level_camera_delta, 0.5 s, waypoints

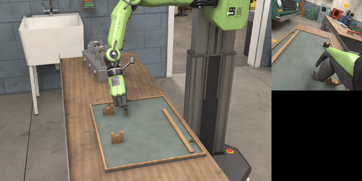R -49 650 1209, 24 97 7, -4 8 -100, 13, tips 15 27 125, 15 66 125, 7 43 74, -10 40 66. Base. Camera 1562, -1 43 90, 100 1 0

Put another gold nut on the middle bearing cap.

R501529501495517529501t500500500i500500500m500500501r500501500 B500500500
